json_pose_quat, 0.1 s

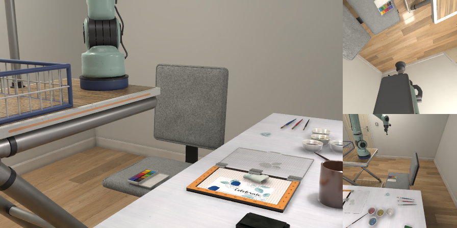R 562 170 1224, 0 9 -100, -98 21 2, 40. Camera -768 -982 1193, 83 51 -23, 53 -85 0
{"arm": {"position": [0.562, 0.170, 1.224], "rotation": [0.031, -0.626, 0.778, 0.035], "gripper": 0.040}}

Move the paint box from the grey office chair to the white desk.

{"arm": {"position": [0.572, 0.165, 1.207], "rotation": [0.047, -0.663, 0.746, 0.039]}}
